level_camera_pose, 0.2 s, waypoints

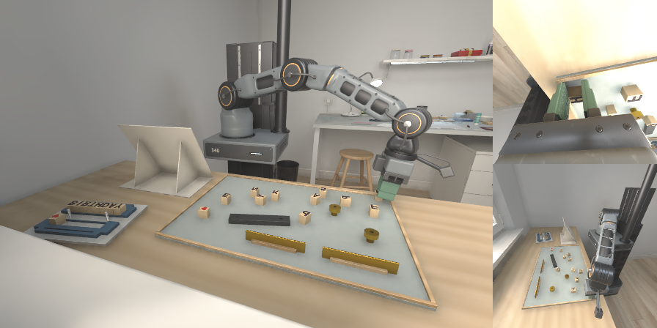R 367 280 562, -12 99 5, -40 0 -92, 23. Base. Camera 312, 0 33 94, 100 1 0
R592570390488599505460500408023 B500500500

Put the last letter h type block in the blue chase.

R592566390488599505460500408000
